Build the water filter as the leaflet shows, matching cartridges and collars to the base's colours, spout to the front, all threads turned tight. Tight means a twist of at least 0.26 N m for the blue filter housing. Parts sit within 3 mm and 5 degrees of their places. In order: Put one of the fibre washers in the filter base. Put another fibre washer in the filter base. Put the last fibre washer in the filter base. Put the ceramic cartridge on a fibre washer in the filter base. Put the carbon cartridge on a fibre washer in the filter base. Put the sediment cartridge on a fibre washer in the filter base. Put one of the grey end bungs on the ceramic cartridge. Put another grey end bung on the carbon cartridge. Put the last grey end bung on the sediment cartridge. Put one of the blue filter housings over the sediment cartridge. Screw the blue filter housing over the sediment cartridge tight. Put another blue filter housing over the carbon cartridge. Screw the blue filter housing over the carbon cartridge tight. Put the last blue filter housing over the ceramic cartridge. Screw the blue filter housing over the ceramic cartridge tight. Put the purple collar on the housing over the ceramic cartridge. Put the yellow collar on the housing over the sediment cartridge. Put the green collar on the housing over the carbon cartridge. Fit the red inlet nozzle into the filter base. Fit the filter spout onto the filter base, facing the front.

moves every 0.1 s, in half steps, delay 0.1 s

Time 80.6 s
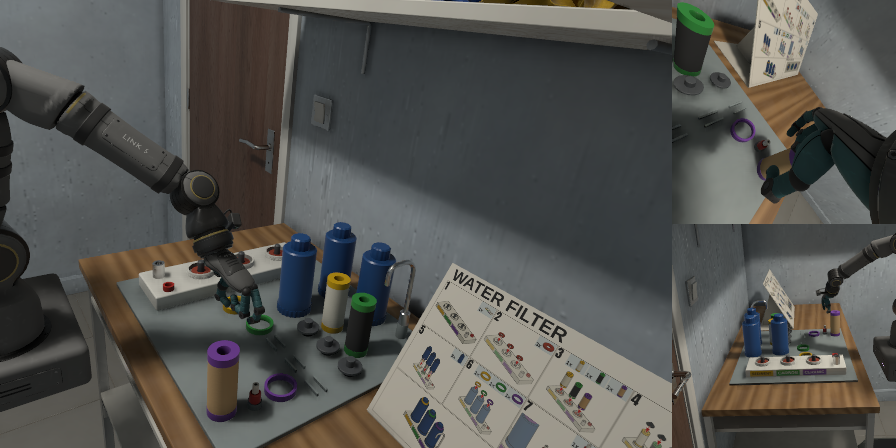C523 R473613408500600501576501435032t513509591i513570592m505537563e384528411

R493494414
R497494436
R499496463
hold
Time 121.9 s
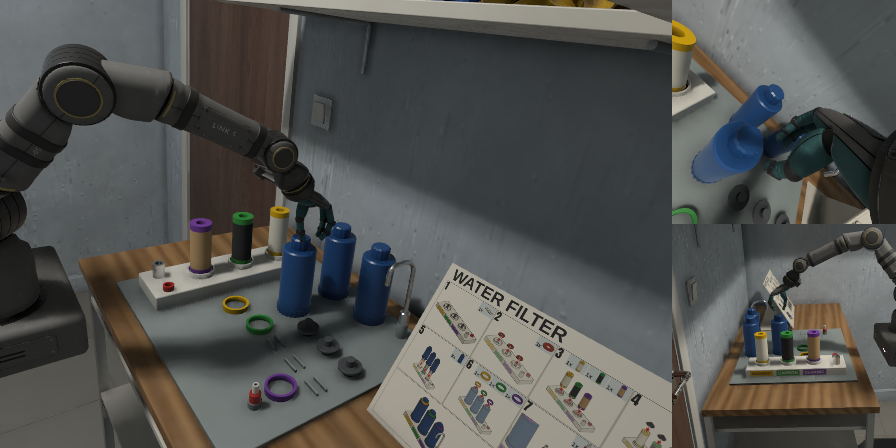C523 R501599464500600500580500560030t513518604i520561605m505561605e416526412

R566564389500474500500
R565570394500482500500
R564574396500486500500
R563578399500490500500
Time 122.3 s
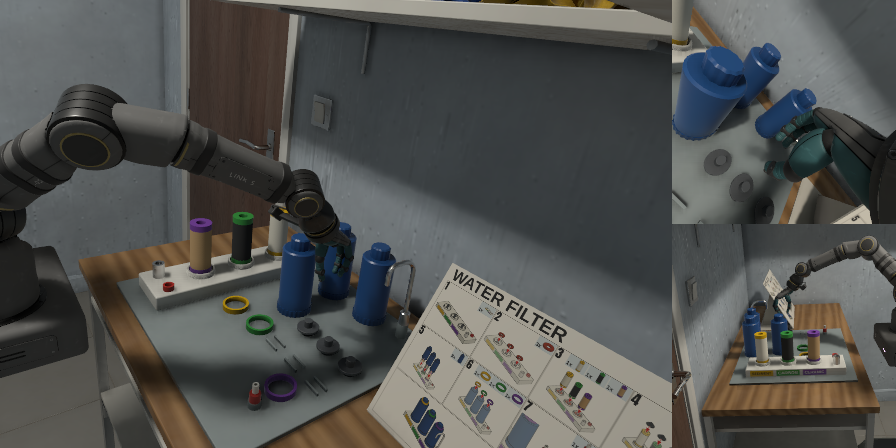C523 R513610445500600500570500571031t513518604i520561605m505561605e426537398

R560582402498492501500
R553582416
R543580432499496498500
R529572455
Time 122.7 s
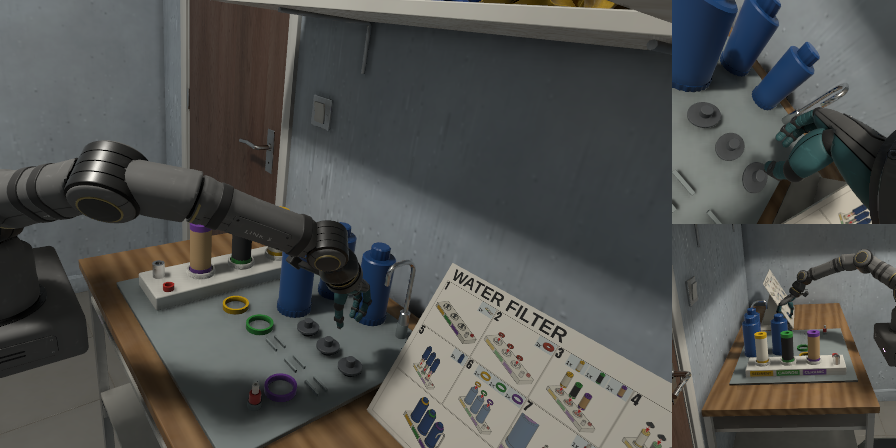C523 R523624429499600500567501574031t513518604i520561605m505561605e433553392

R516560471499498498500
R508538488
hold
hold
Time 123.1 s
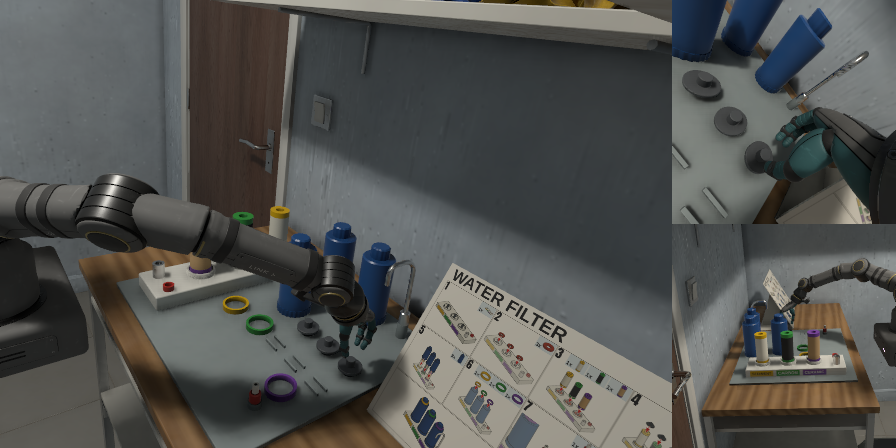C523 R525633424500600500566500575031t513518604i520561605m505561605e436563391

hold
hold
hold
R499498503
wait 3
